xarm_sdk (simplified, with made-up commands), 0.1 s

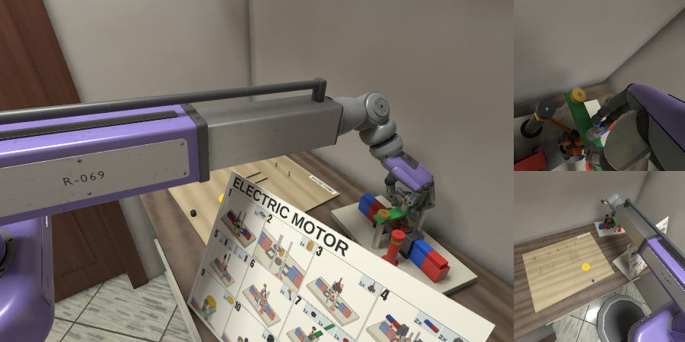R 814 -145 134, -1 -3 -100, 44 -90 2, 27, tips 15 28 122, 24 71 122, 6 69 122, -8 30 73, -18 31 64. Base. Camera 282 -422 584, 41 72 -57, 86 -51 -3
arm.set_servo_cartesian([814.2, -144.6, 134.4, 178.6, 1.4, 26.0])
arm.set_gripper_position(245)
arm.move_thumb(15.1, 27.8, 121.6)
arm.move_index(23.8, 70.7, 122.4)
arm.move_middle(5.9, 68.6, 122.5)
arm.move_ring(-8.4, 30.2, 73.3)
arm.move_little(-17.7, 30.6, 64.0)
base.move(0.0, 0.0, 0.0)

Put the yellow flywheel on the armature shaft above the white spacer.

arm.set_servo_cartesian([814.9, -144.4, 159.0, 178.6, 1.4, 26.0])
arm.set_gripper_position(244)
arm.move_thumb(15.3, 27.6, 121.7)
arm.move_index(23.8, 68.2, 123.0)
arm.move_middle(5.8, 68.8, 122.5)
arm.move_ring(-8.4, 31.1, 77.6)
arm.move_little(-17.6, 31.9, 68.6)
base.move(0.1, -0.1, 0.0)
